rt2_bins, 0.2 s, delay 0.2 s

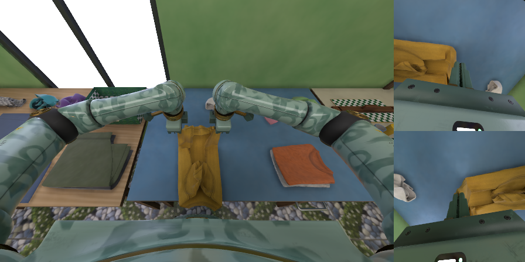R 469 -91 917, 14 0 -99, -99 0 -14, 2. L 470 79 918, 16 1 -99, 99 0 16, 3. Base. Head 0 54. Camera 141 0 1369, 58 0 -81, 0 -100 0

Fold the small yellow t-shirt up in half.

0 128 128 128 128 128 128 245 128 128 128 128 128 128 245 86 126 128 128 128
